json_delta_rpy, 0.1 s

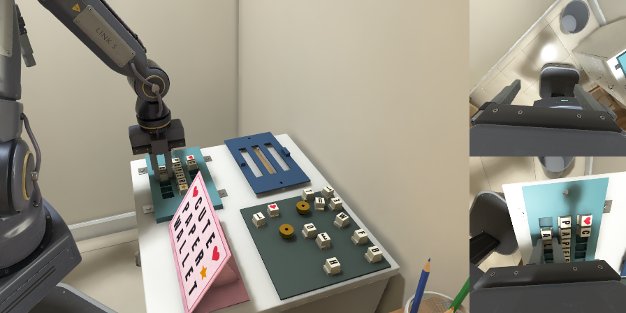R 372 -240 751, -1 -1 -100, 70 -71 0, 17. L 368 168 958, 0 0 -100, 0 -100 0, 110. Base. Camera -94 -667 1226, 72 37 -58, 46 -89 -1

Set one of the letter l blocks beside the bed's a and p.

{"right": {"grip": 0.29}}
